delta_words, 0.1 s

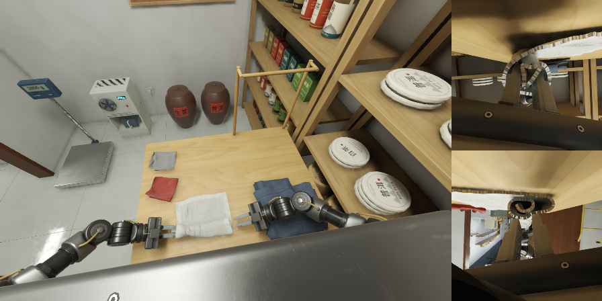R 53 773 170, -88 45 -14, 28 27 -92, 16. L -206 773 132, 88 46 13, 0 -27 96, 16. Base. Head -9 54. Camera 1623, 0 81 58, 100 0 0

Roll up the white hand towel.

R right 6 up 3 away 1 L left 5 up 3 near 1 tipaway 0 close 1 B500500500 E499500
